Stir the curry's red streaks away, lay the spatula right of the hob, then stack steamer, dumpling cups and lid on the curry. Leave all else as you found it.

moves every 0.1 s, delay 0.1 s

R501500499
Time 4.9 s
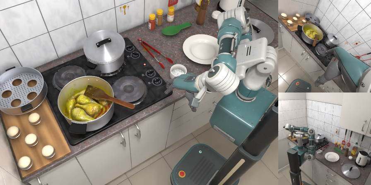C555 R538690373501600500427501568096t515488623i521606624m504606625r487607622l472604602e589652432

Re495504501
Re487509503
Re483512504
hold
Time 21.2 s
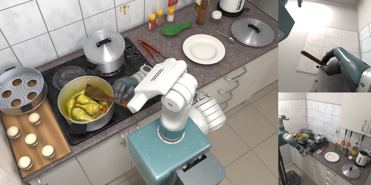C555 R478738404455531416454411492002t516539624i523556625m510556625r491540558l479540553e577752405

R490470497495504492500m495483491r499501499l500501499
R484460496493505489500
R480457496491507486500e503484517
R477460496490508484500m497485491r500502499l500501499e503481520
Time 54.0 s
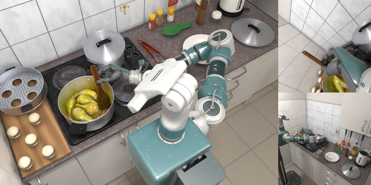C555 R458710413415504448448500585002t513538624i522555624m503554624r490543556l478542551e586683435

hold
hold
hold
hold
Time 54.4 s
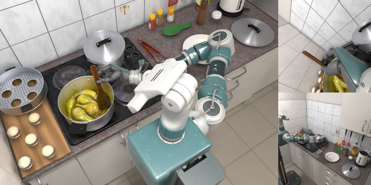C555 R458710413415504448448500585002t513538624i522555624m503554624r490543556l478542551e586683435

hold
hold
hold
hold
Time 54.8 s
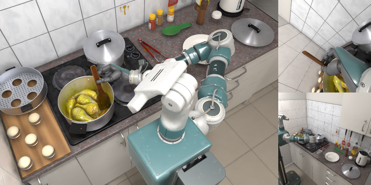C555 R458710413415504448448500585002t513538624i522555624m503554624r490543556l478542551e586683435

hold
hold
hold
hold
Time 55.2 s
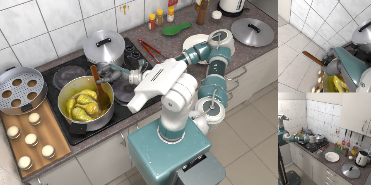C555 R458710413415504448448500585002t513538624i522555624m503554624r490543556l478542551e586683435

hold
hold
hold
hold
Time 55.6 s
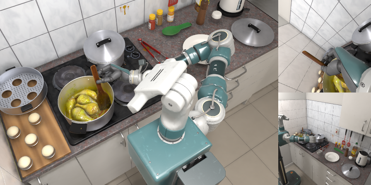C555 R458710413415504448448500585002t513538624i522555624m503554624r490543556l478542551e586683435

hold
Re501499500
R499500499
Rt502530486i498486494m502486492e500499501
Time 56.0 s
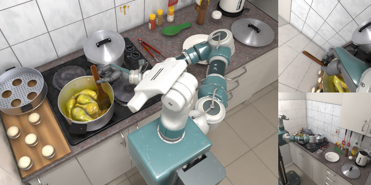C555 R458709413415503448448500585002t513538624i522555624m503554624r490543556l478542551e586682435

hold
R500500498e498495501
Re498495501
Re500498499
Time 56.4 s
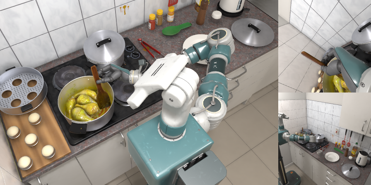C555 R458710413415503448448500585002t513538624i522555624m507555624r490543556l478542551e585680435

Re500499499
Re499496499
Re497493500
Re498493500
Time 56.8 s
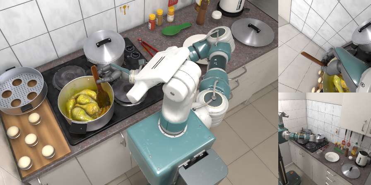C555 R458710413415503448448500585002t513538624i522555624m507555624r490543556l478542551e584678435

Re498494499
Re498493499
Re497492499
Re496491499
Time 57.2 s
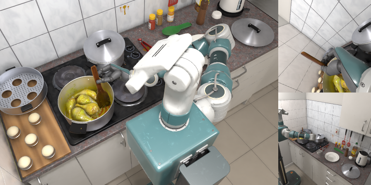C555 R458710413415503448448500585002t513538624i522555624m507555624r490543556l478542551e582675435

Rt503531486i498487494e496492499
Re498494499
R499499499
Re499496500
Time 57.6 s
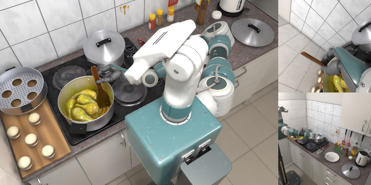C555 R458710412415503448448500585002t513538624i522555624m507555624r490543556l478542551e581673435

hold
hold
R500499498
hold
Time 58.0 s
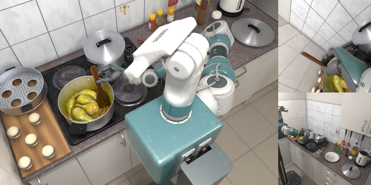C555 R458710413415503448448500585002t513538624i522555624m507555624r490543556l478542551e580672435

hold
hold
hold
hold
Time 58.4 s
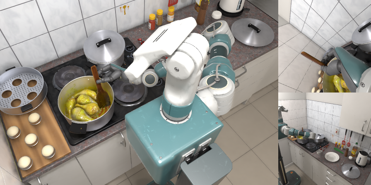C555 R458710413415503448448500585002t513538624i522555624m507555624r490543556l478542551e580672435

R499498497t504531485m498485492
R500494491500501500500
R500487484500502500500
R498479481500505500500
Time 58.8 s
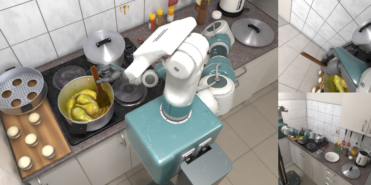C555 R458707410414503449449500586002t514538624i523554624m509555624r490543556l478542551e580671435

R496474481500508500500
R492474481500512500500e480493506
R488477480500517500500i498488495m496484491e466499508
R483486478500520500500e448514504
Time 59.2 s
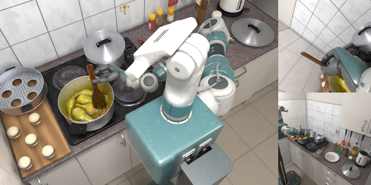C555 R455696403406503465465500594002t514538624i523555624m508555625r490543556l478542551e571669438

R479494476500522500500e435527498
R475499477500522500500t505531486m499485492
R473501478500522501500e433545478
R472502480500520501500e445552469
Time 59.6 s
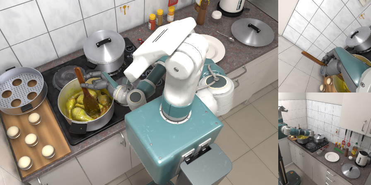C555 R444695395400503497497500600002t514538624i523555625m509555625r490543556l478542551e542684433

R473504483500516502500m495483490e459551464
R481512489500511502500e479543469
R489519493500507501500e495535476
R496522497e506528483
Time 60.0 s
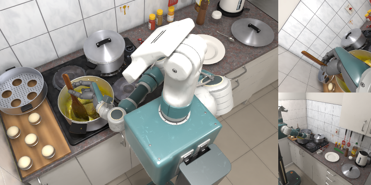C555 R436700390401502515515500599002t514538624i523555625m508555625r490543556l478542551e531703420

R499521498e512523487
R500517499e512517491
R500512498e509512493
R502510498500499500500e510510495
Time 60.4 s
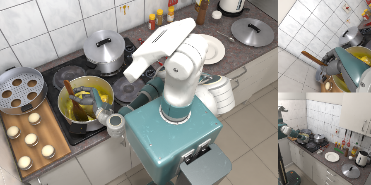C555 R435707390401502516516500599002t514538624i523555625m508555625r490543556l478542551e535711415

R504509498500498500500e512508497
R510505498500496500500
R514501499500494500500
R505499502500497500500
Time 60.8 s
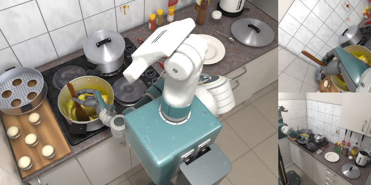C555 R439710390401502510510500599002t515538625i523555625m508555625r490543556l478542551e542712416

R493500504500503500500
R484500502501507500500
R481500500501508500500
R483499497500507500500
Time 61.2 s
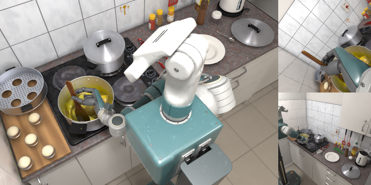C555 R434710392402502517517500598002t515538625i523555625m508555624r490543556l478542551e536714413

R489500495500505500500e487509485
R501500493500500500500e505510491
R513499493500495500500e518505502
R519499496500492500500t505531485i499488495
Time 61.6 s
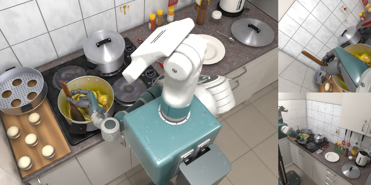C555 R434710390402502518518500598002t515538625i523555625m508555624r490543556l478542551e537717410

R519500499500492500500
R512501502500495500500
R503500504i497491496
R492500503500503500500
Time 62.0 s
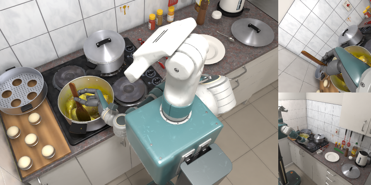C555 R439710391401502511511500599002t515538624i525555625m508555624r490543556l478542551e544715414

R484499502500507500500
R480500500501509500500i498489495m497482490
R482500499501508500500
R494499495500503500500m498484490e489500495
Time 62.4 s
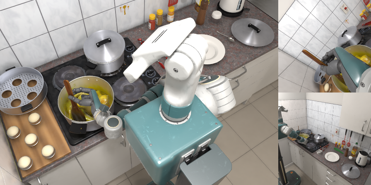C555 R432710392402502522522500598002t515538624i525556625m505554624r490543556l478542551e535718408

R506499491500497500500m500487492
R515500493500493500500
R518500496500492500500m501487493
R518499500500492500500m502488494
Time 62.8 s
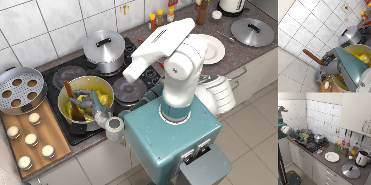C555 R436710390401502514514500599002t516538624i525556625m504555624r490543556l478542551e541716411

R513499503500494500500m501487493
R500500504500500500500t502530486m498484491
R487500502500505500500m497483490
R480500500500508500500e475504489
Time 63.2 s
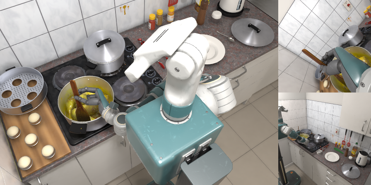C555 R437710392401502513513500599002t517538624i525556625m507555625r490543556l478542551e543716413

R481500500500509500500
R488499497500506500500m498485492
R497500493
R506499492500497500500m497484491
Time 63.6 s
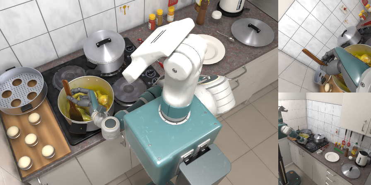C555 R432710391402502521521500598002t517538624i525556625m509554624r490543556l478542551e535717408

R512499494500494500500m495482490
R510500497
Rm499485492
hold
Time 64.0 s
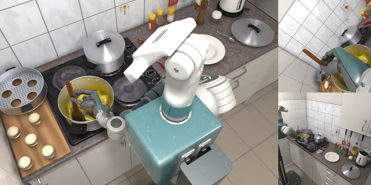C555 R436710390401502516516501599002t516538624i525556625m505554625r490543556l478542551e539717410

Rm500487493
Rt502531485m505491495
hold
Rm503488494
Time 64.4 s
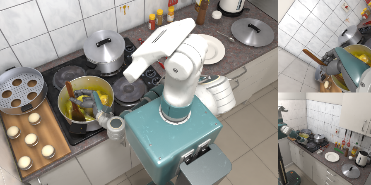C555 R435710390401502516516500599002t516539624i525556625m506556625r490543556l478542551e539717410

Rt501529486i496488495m499483491
Rm498482490
hold
hold
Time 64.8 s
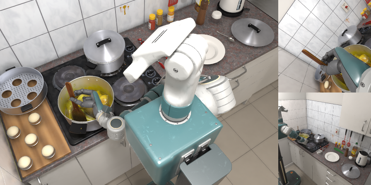C555 R435710390401502516516501599002t516539624i524557625m506555625r490543556l478542551e539717410

Ri497486494m499484491
hold
R500494498
R500485499e496494506
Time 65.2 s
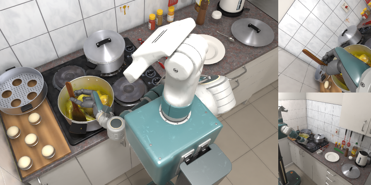C555 R435709390401502516516501599002t516539624i524557625m506556625r490543556l478542551e539717410

R500476501e494491508
R499472501e494491507
R500470504e495490508
R501470509e498488511
